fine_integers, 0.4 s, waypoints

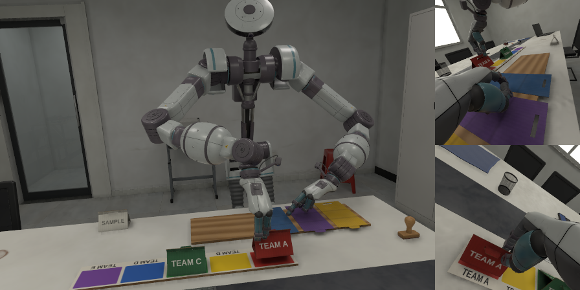R 762 -186 104, -15 2 -99, 98 -13 -15, 0, tips 21 46 153, 30 65 155, 6 69 154. L 507 69 15, -13 -39 -91, -59 77 -25, 0, tips 44 -96 117, 40 -136 149, 7 -50 81. Base. Camera 1549 -427 564, -97 15 -21, 16 99 -6
76168,-18580,10358,-22739,-19978,1466,40,2149,4622,15302,3027,6549,15506,575,6856,15389,50740,6875,1477,8568,-27137,5015,0,4413,-9623,11705,3971,-13593,14934,732,-5039,8059,0,0,0

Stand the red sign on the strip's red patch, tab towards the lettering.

76168,-18580,9358,-22717,-20081,1450,0,2226,5012,15201,2997,6297,15431,578,6779,15346,50783,6901,1551,8521,-27090,4955,75,4412,-9616,11702,3966,-13600,14930,734,-5040,8050,-4,-3,2
